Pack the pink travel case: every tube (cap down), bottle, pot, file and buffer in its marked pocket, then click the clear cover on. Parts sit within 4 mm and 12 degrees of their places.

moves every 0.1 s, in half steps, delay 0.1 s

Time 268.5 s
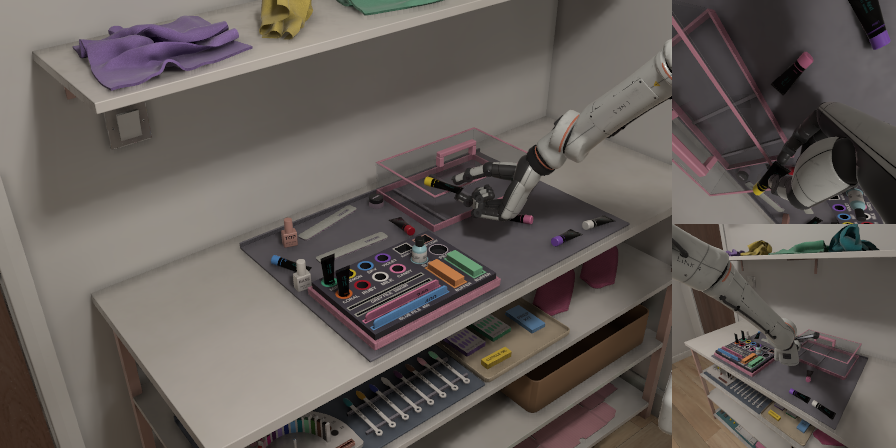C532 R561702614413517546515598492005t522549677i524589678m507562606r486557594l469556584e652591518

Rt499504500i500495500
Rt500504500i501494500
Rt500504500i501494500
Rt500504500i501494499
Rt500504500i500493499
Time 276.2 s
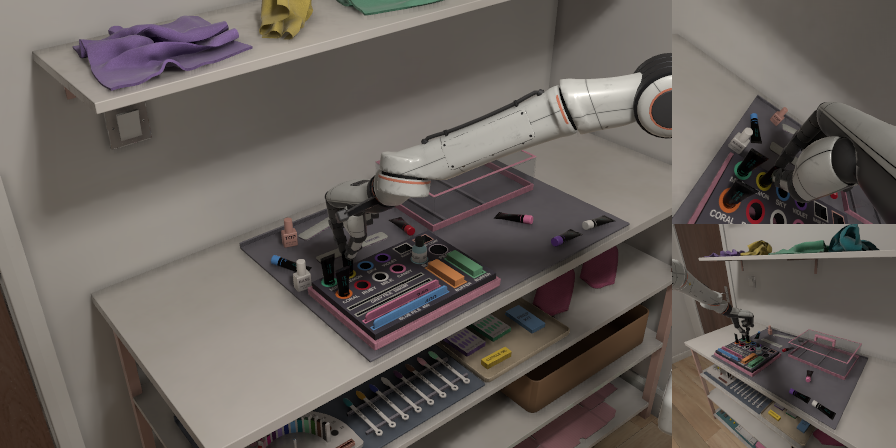C532 R497702560494599514449485585000t520558676i524577678m509564590r486561580l469559573e615605504

Rt500499500i500501500r500500501
Ri500501500
Rt500498500i500502500
Rt500498500i500502500
Rt501496500i500503500r500500499
Ri500503500
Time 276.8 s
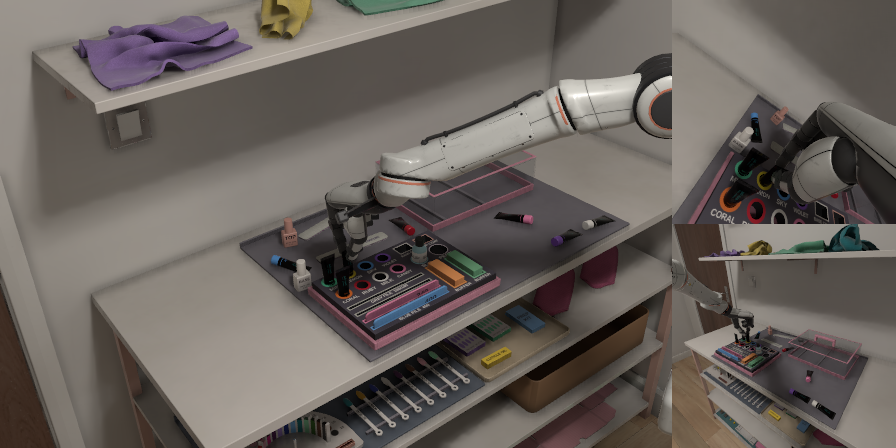C532 R497703560495599514449485585000t520555676i523580678m509564590r486561581l469559573e615605504

Rt501497500m500500503r500499502l501498503
Rt500497500i499502500m500496506l501497504
Rt501497500m500496507r500497509l501498508
Rm500500504r499499506l500499506
Rm500500504r499500505l500499505
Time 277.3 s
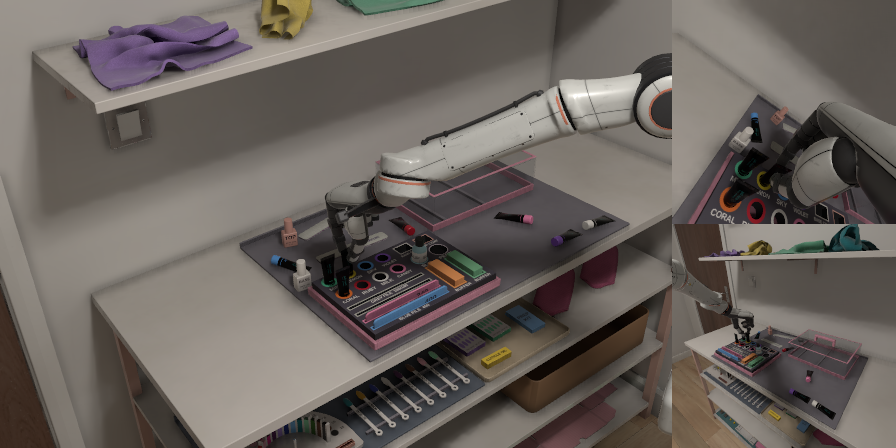C532 R497703560495599514449485585000t521550676i523584678m509560596r486559585l470556578e615605504

R502482501r500500503l500500502
R502458501m500500503r500500503l501500503
R503446499m500500503r500500503
R504452500m500500503r500499502
R502470501m499500503
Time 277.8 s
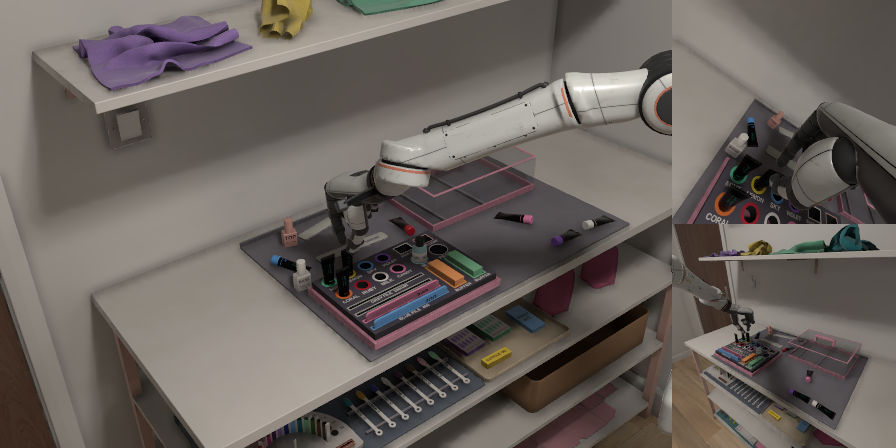C532 R497696560494599514449485585001t521550676i523584678m509561601r486558592l470556584e617603503

R502486501m499501503r500499501
hold
Rm500501502
R504498500t500497500i499502500
R527498509496500502500t500492501i499508500
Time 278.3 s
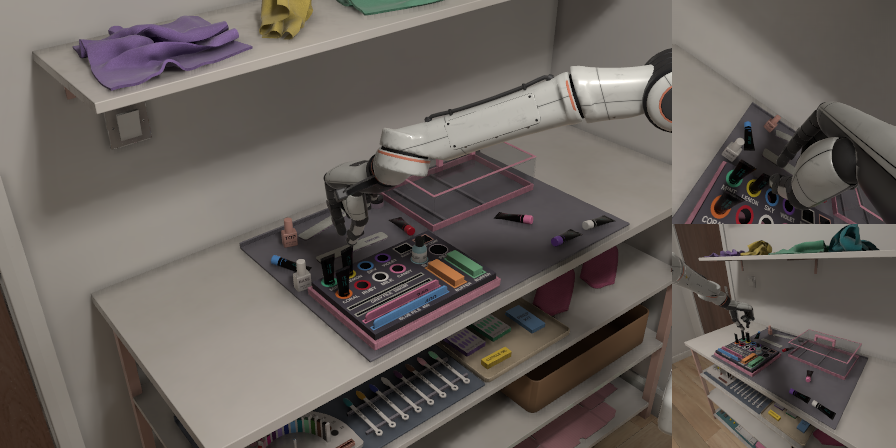C532 R497692560495599514449485585002t521549676i523584678m509562605r486557594l470556585e617603503

R562498521493500508500t500487501i499513500
R598498536488500512500t500487500i499513500
R620500542485498514500
R626502546486498512500t500496500
R627506544487498511500
